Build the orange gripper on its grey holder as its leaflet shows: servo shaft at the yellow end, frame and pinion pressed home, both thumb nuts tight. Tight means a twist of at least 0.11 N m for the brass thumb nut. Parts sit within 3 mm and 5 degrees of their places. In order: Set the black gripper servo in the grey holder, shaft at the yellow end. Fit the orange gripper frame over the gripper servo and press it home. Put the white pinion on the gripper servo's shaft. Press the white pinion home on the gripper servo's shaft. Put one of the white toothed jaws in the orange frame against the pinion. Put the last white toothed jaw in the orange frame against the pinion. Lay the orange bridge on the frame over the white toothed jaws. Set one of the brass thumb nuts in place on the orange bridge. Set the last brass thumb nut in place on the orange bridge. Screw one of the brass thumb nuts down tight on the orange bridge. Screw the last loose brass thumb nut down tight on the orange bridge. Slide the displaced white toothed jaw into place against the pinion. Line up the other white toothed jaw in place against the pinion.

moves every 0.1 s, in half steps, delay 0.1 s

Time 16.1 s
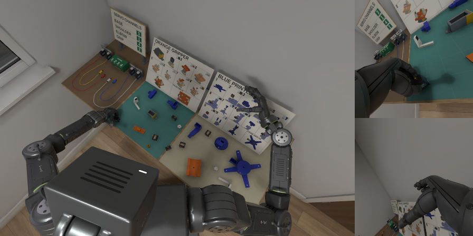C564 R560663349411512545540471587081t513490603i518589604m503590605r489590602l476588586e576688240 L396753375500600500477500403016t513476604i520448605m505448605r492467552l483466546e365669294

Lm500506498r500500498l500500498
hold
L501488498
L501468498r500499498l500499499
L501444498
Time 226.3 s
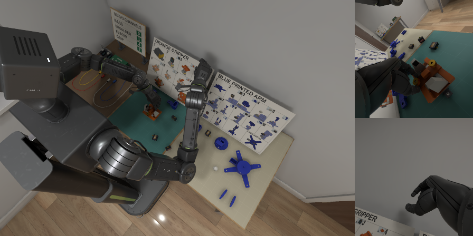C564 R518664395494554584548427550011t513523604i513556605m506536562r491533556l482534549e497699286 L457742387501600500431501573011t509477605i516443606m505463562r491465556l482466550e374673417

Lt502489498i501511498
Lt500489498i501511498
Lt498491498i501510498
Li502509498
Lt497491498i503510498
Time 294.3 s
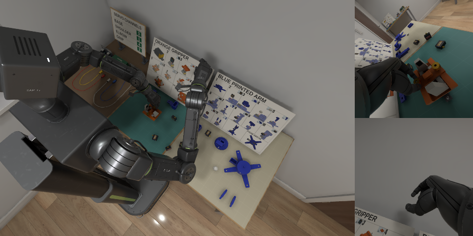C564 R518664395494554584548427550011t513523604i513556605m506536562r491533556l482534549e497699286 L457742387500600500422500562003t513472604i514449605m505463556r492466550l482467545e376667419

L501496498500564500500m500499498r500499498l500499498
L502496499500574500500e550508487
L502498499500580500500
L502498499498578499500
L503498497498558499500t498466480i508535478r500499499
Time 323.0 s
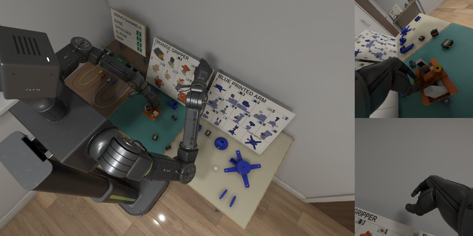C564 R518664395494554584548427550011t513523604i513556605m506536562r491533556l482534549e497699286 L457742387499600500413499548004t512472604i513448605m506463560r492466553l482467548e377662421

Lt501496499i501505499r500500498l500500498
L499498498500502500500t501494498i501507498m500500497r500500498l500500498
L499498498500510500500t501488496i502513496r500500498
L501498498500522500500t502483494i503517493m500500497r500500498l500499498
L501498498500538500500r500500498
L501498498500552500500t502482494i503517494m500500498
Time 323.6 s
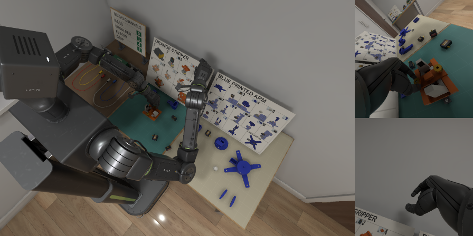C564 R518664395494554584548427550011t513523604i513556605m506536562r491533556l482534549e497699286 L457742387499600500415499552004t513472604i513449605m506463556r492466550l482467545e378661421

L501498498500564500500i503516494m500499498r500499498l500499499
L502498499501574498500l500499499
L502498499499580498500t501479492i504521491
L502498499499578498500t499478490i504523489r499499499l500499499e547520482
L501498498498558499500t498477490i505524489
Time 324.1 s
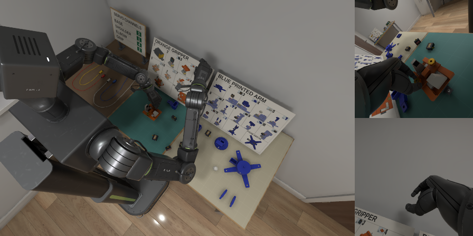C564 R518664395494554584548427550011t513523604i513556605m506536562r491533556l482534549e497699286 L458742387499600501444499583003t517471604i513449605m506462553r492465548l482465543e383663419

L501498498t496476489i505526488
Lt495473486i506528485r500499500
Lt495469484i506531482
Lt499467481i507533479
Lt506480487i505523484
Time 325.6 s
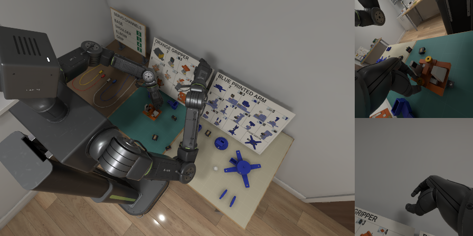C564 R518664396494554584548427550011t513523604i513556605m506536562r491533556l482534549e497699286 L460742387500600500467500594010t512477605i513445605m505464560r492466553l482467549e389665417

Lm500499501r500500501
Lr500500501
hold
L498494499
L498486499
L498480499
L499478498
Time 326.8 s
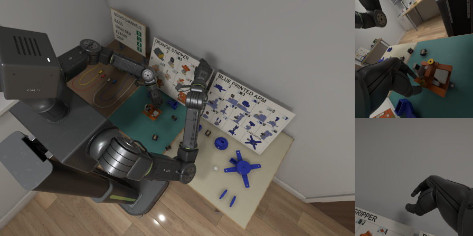C564 R518664395494554584548427550011t513523604i513556605m506536562r491533556l482534549e497699286 L460739387500600500467500594012t513478605i513444605m505463562r492466555l482467550e389663418

hold
L498480499
L497464497500498500500
L488454490500482500500
L477458479500462500500e460462522
L464472467501438498500e445456525
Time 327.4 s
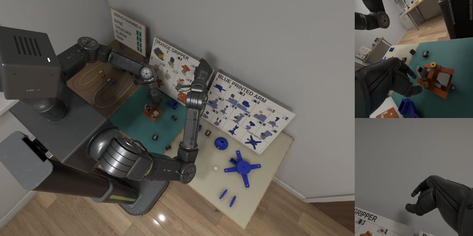C564 R518664395494554584548427550011t513523604i513556605m506536562r491533556l482534549e497699286 L459734386500600501462499593012t513478605i513444605m505463562r492466555l482467550e387661420

L454486459501422498500e443454523
L448492451499416498500e443468517
L450496450496418499500e438502507
L461510455495434496500e441536495
L474528467495450496500
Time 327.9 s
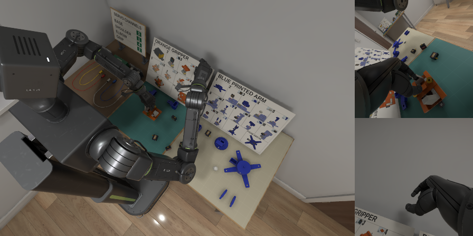C564 R518664395494554584548427550011t513523604i513556605m506536562r491533556l482534549e497699286 L450732378499600502422498562012t513478605i513444605m505463562r492466555l482467550e376654423

L485542481
L492546491
L497542497
L499532498
L499520498
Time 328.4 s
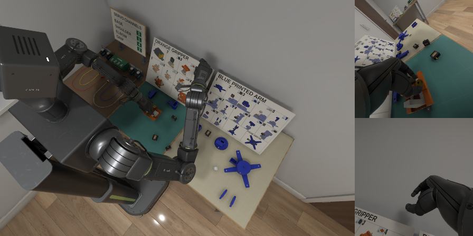C564 R518664395494554584548427550011t513523604i513556605m506536562r491533556l482534549e497699286 L448740375500600500412500548012t513478605i513444605m505463562r492466555l482467550e370664421

hold
hold
hold
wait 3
Lt500494500i500504500
hold
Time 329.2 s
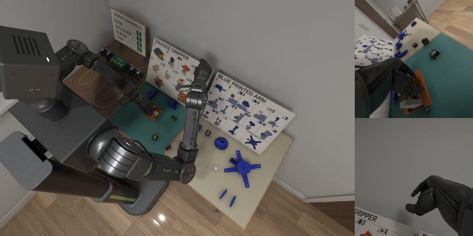C564 R518664395494554584548427550011t513523604i513556605m506536562r491533556l482534549e497699286 L448742375500600500412500548011t513477605i513444605m505463562r492466555l482467550e370665420

Li500504500
Lt499500500i500504500
Lt500495499i500504499
Lt501490497i501508497m500500498r500500498l500499498
Lm500500497l501500498
Lt501489497i501509498r500500498l501500498
Lm500500497r500500498l501500498
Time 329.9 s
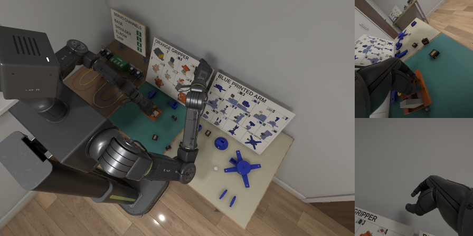C564 R518664395494554584548427550011t513523604i513556605m506536562r491533556l482534549e497699286 L448742375500600500412500548005t513473605i513448605m505463561r492466554l482467548e370665420

Lr500500498
Lm500500497r500500498l500500498
hold
Lm500500497r500500498l500500498
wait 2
Lm500500498r500499498l500499499
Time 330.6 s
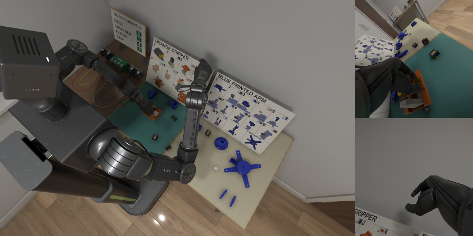C564 R518664395494554584548427550011t513523604i513556605m506536562r491533556l482534549e497699286 L448742375500600500412500548005t512473605i513448606m506463555r492466550l482467545e370665420

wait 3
Lm500499499r499499499l500499499
hold
hold
Lt501496499i501504499m500501501r500501501l500501501
Lt500504500i500496500m500501502r501501502l500501502
Lt500505500i500495500m500501503r501501503
Lm500500503l501500502
Lt501502500i499498500r500500502
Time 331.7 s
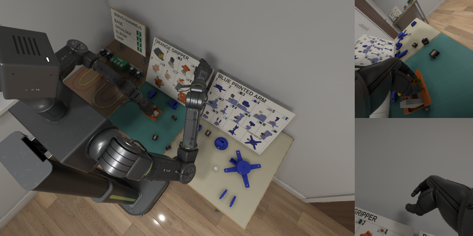C564 R518664395494554584548427550011t513523604i513556605m506536562r491533556l482534549e497699286 L448742375500600500412500548010t512476605i513444606m506463555r492465550l482466545e370665420

Lm500500502l501500502
Lt501499500i500501500r500500501
Lt501495499i501505499r500500501
Lt501489498i502511498m500500501
Lt501486497i502514497r500500501
Lt498489498
Lm500500501l500500501
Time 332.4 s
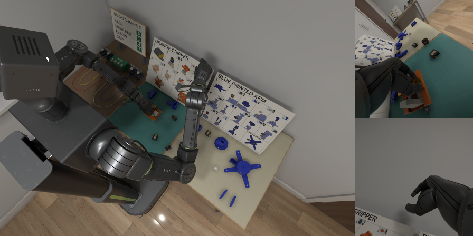C564 R518664395494554584548427550011t513523604i513556605m506536562r491533556l482534549e497699286 L448742375500600500412500548005t514473604i513448605m506463557r492465552l482466547e370665420

Lt497489497i502511497
Lt498488497i503511497
Lt498487497
Lt498487497i503512496
Lt499486497
Li502512497r500500501
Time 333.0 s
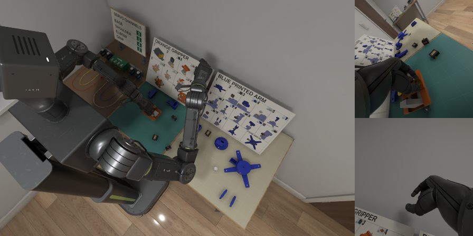C564 R518664395494554584548427550011t513523604i513556605m506536562r491533556l482534549e497699286 L448741375500600500412500548003t508472605i517449606m506463558r492465553l482466548e370665420

Lt501487498i500512497
Lt496498500i503502500
Lt495501500i504499500
Lt496502500i504498500
Lt500504500i500496500
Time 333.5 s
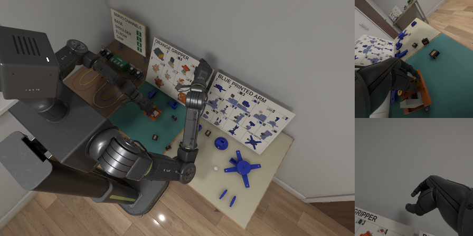C564 R518664395494554584548427550011t513523604i513556605m506536562r491533556l482534549e497699286 L448741375500600500412500548000t502470605i523451606m506463558r492465553l482466548e370665420

Lt506506500i494494500
Lt511506500i489494500
Lt512505500i490496500
Lt508499499i494501499
Lt504492498i499508498
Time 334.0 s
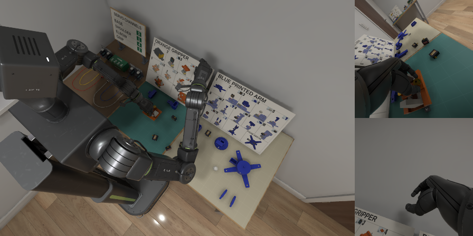C564 R518664395494554584548427550011t513523604i513556605m506536562r491533556l482534549e497699286 L448742375500600500412500548010t510476605i515444606m506463558r492465553l482466548e370665420

Lt501487497i501513497
Lt498488497i502512497
hold
Lt497489497i502511497
Li502511497
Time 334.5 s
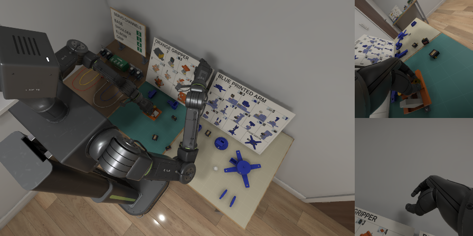C564 R518664395494554584548427550011t513523604i513556605m506536562r491533556l482534549e497699286 L448742375500600500412500548004t512472604i514448605m506463558r492465553l482466548e370665420

Lt498488497i503511497
Lt498487498i503512497
Li503512497
Lt501486498
Lt502486497i501512496
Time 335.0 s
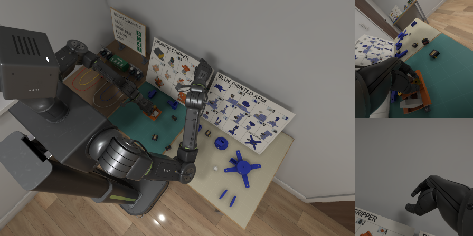C564 R518664395494554584548427550011t513523604i513556605m506536562r491533556l482534549e497699286 L448741375500600500412500548002t507471605i518450606m506463558r492465553l482466548e370665420

Lt497497500i502502500
Lt496500500i504500500
Lt495502500i504498500
Lt498503499i502497499
Lt503505500i496494500
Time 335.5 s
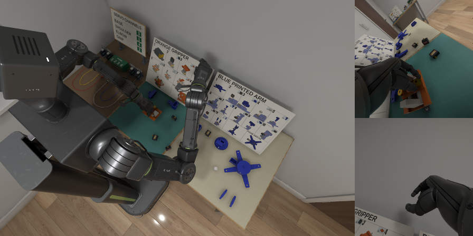C564 R518664395494554584548427550011t513523604i513556605m506536562r491533556l482534549e497699286 L448742375500600500412500548000t501470605i524451606m506463558r492465553l482466548e370665420

Lt510507500i491493500
Lt512506500i488495500
Lt509502500i492499500
Lt505495499i497506499
Lt502489498i501511498
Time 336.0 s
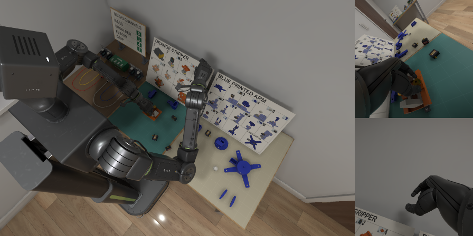C564 R518664395494554584548427550011t513523604i513556605m506536562r491533556l482534549e497699286 L448742375500600500412500548011t512477605i513444606m506463558r492465553l482466548e370665420

Lt501487497i502513497
Lt498489497
Lt498489497i502511497
Lt498489497
Lt499488497i503511497
Lt499487497i503512496
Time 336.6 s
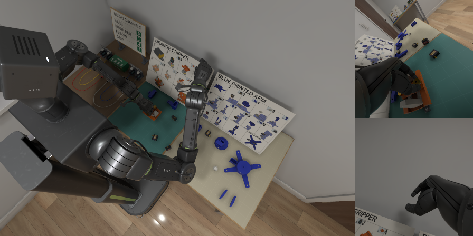C564 R518664395494554584548427550011t513523604i513556605m506536562r491533556l482534549e497699286 L448742375500600500412500548004t510473605i514448606m506463558r492465553l482466548e370665420

Lt499487497
Lt499486497i502512496
Lt500486498i501512497
Li500512497
Lt496499500i503501500
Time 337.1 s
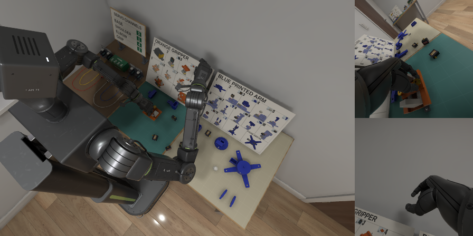C564 R518664395494554584548427550011t513523604i513556605m506536562r491533556l482534549e497699286 L448741375500600500412500548000t505469605i520451606m506463558r492465553l482466548e370665420

Lt495502500i504498500
Li504497500
Lt501504500i500495500
Lt507506500i493494500
Lt512506500i489494500
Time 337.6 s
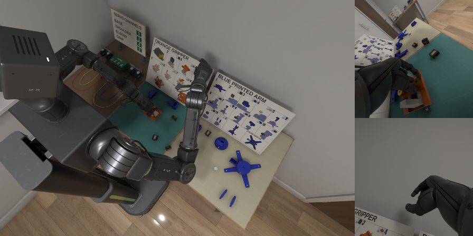C564 R518664395494554584548427550011t513523604i513556605m506536562r491533556l482534549e497699286 L448742375500600500412500548004t501472605i524448606m506463558r492465553l482466548e370665420

Lt511504499i490498499
Lt507498499i495503499
Lt503491498i499509498
Lt501487498i501513498
Lt498489498i501512498
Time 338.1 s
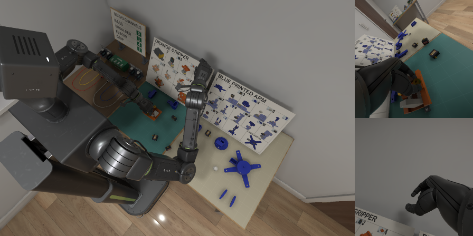C564 R518664395494554584548427550011t513523604i513556605m506536562r491533556l482534549e497699286 L448742375500600500412500548006t513473604i513447605m506463558r492465553l482466548e370665420

Lt498489497i502511497
Lt498489497
Lt499488497i503511496
Li503511497
Lt498487497i503511497
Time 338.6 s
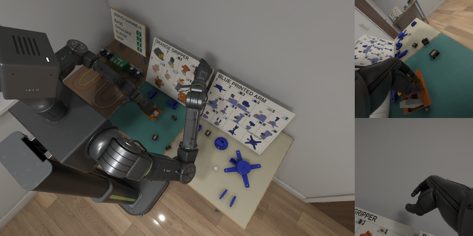C564 R518664395494554584548427550011t513523604i513556605m506536562r491533556l482534549e497699286 L448741375500600500412500548004t510473605i514449606m506463558r492465553l482466548e370665420

Lt499486497i503512497
hold
Lt501486497i501512496
Lt496497500i502502500
Lt495500500i504500500
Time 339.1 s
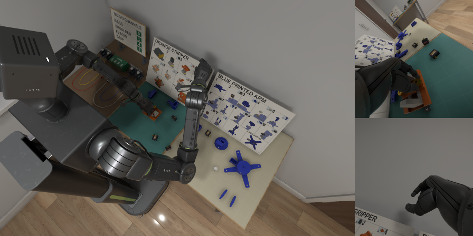C564 R518664395494554584548427550011t513523604i513556605m506536562r491533556l482534549e497699286 L448741375500600500412500548000t505469605i521451606m506463558r492465553l482466548e370665420

Lt495502500i504498500
Lt499504499i501497499
Lt505506500i496494500
Lt510506500i490494500
Lt512505500i489495500
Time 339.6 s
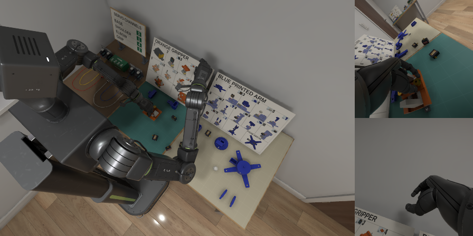C564 R518664395494554584548427550011t513523604i513556605m506536562r491533556l482534549e497699286 L448742375500600500412500548006t503473605i522447606m506463558r492465553l482466548e370665420

Lt509500499i493500499
Lt505494499i498507499
Lt502488498i501512498
Lt500487498i501513498
Lt498489497
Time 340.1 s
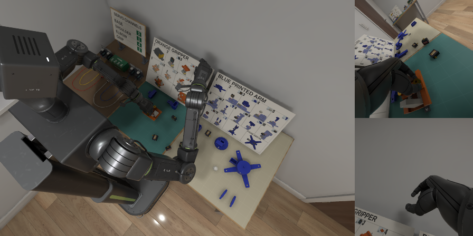C564 R518664395494554584548427550011t513523604i513556605m506536562r491533556l482534549e497699286 L448742375500600500412500548005t514473605i513448606m506463558r492465553l482466548e370665420

Lt497489497i502511497
Li503511496
Lt498488497i504512496
Lt498487497
Li503512496
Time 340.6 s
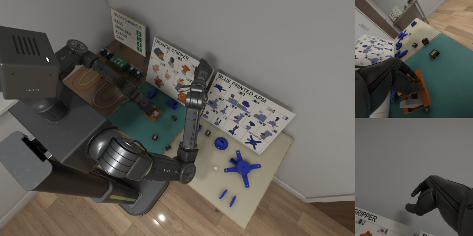C564 R518664395494554584548427550011t513523604i513556605m506536562r491533556l482534549e497699286 L448741375500600500412500548004t510472605i516449606m506463558r492465553l482466548e370665420

Lt500486497
Li501512497
Lt502487498
Lt496499500i503500500
Lt495502500i504498500
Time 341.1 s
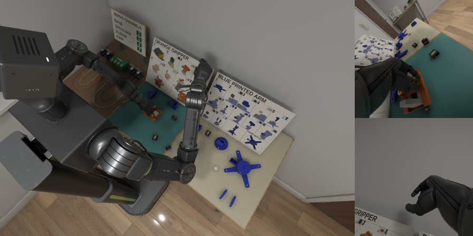C564 R518664395494554584548427550011t513523604i513556605m506536562r491533556l482534549e497699286 L448741375500600500412500548000t504469605i522452606m506463558r492465553l482466548e370665420

Lt497503500i503496500
Lt502505500i498494500
Lt508507500i492494500
Lt512506500i489495500
Lt510503499i491498499
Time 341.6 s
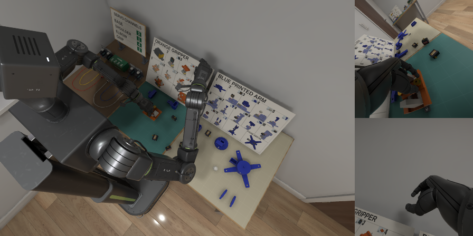C564 R518664395494554584548427550011t513523604i513556605m506536562r491533556l482534549e497699286 L448742375500600500412500548008t506474605i519445606m506463558r492465553l482466548e370665420

Lt506496499i496504499
Lt502490498i499510498
Lt501487498i501513498
Lt498489498i502512498
Li502511497
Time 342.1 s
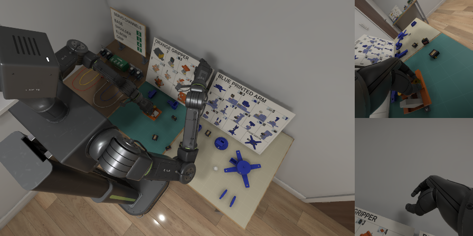C564 R518664395494554584548427550011t513523604i513556605m506536562r491533556l482534549e497699286 L448741375500600500412500548005t513473605i513448606m506463558r492465553l482466548e370665420

Lt497489497
Li502511496
Lt499488496i503511496
Lt499487497
Li503511497
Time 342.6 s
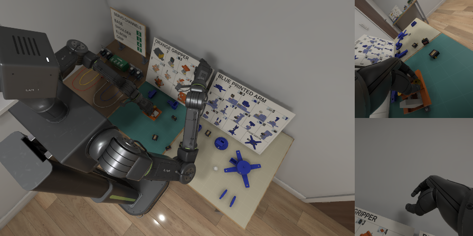C564 R518664395494554584548427550011t513523604i513556605m506536562r491533556l482534549e497699286 L448741375500600500412500548004t509472605i515449606m506463558r492465553l482466548e370665420

Lt500487497
Lt501487497i501511496
Lt498499500i502500500
Lt496503500i503497500
Li503496500
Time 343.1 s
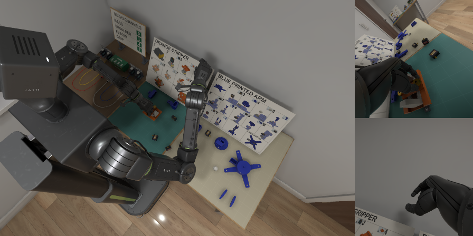C564 R518664395494554584548427550011t513523604i513556605m506536562r491533556l482534549e497699286 L448741375500600500412500548002t505471605i520450606m506463558r492465553l482466548e370665420

Lt500504500i500496500
Lt505504500i495496500
Lt509504500i491496500
Lt509503500i492498500
Lt506498499i495502499
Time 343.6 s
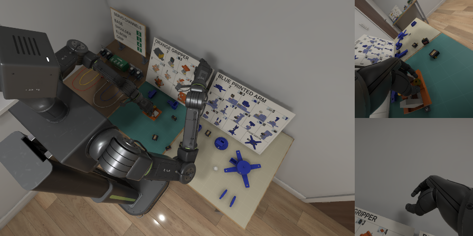C564 R518664395494554584548427550011t513523604i513556605m506536562r491533556l482534549e497699286 L448742375500600500412500548010t509476605i515444606m506463558r492465553l482466548e370665420

Lt503492499i499509499
Lt501487498i501513498
Lt498488498i502512498
Li502511497
hold
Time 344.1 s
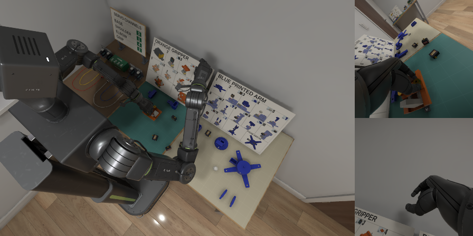C564 R518664395494554584548427550011t513523604i513556605m506536562r491533556l482534549e497699286 L448741375500600500412500548004t512472605i513448606m506463558r492465553l482466548e370665420

hold
hold
Lt499489497
Li502511496
hold
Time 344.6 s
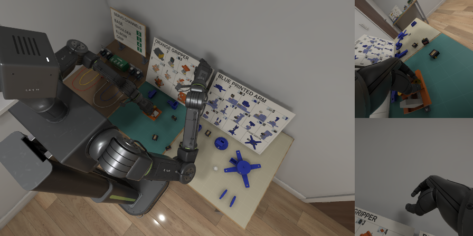C564 R518664395494554584548427550011t513523604i513556605m506536562r491533556l482534549e497699286 L448741375500600500412500548004t511472605i513449606m506463558r492465553l482466548e370665420

hold
Lt499500500i501500500
Lt499502500i501497500
L498500499t499504500i502495500
Li501496500
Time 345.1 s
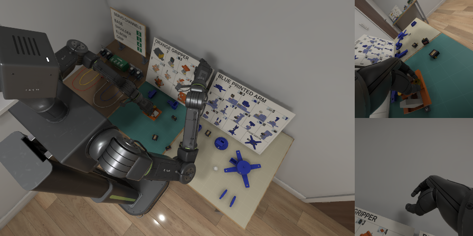C564 R518664395494554584548427550011t513523604i513556605m506536562r491533556l482534549e497699286 L448742375500600500412500548007t510474605i515447606m506463558r492465553l482466548e370665420

Lt501503499i499497500
Lt503501500i497499500
Lt504501500
Lt503498500i498502500
Lt502494499i500506499
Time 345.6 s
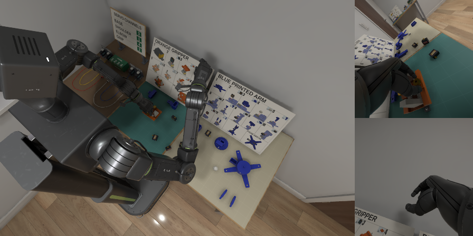C564 R518664395494554584548427550011t513523604i513556605m506536562r491533556l482534549e497699286 L448742375500600500412500548012t512477605i513443606m506463558r492465553l482466548e370665420

Lt501488498i501512498
Lt501487497i502513497
Lt498489497
Li502511497
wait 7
Lt502492498i501508498
Lt500499499i500501499
Lt500505500i500495500
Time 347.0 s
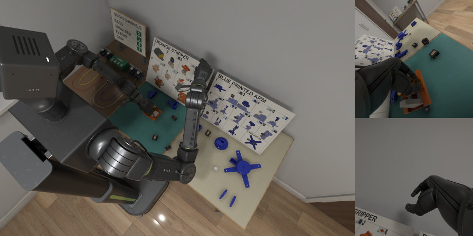C564 R518664395494554584548427550011t513523604i513556605m506536562r491533556l482534549e497699286 L448742375500600500412500548005t512473605i514448606m506463558r492465553l482466548e370665420

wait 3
Li499500500
Li500501500
Li499500500m500500501r500500501l500500501
Lt501500500m500501503l500501502
Lr499500501
Lt501495500i500507500m499500503r499501501
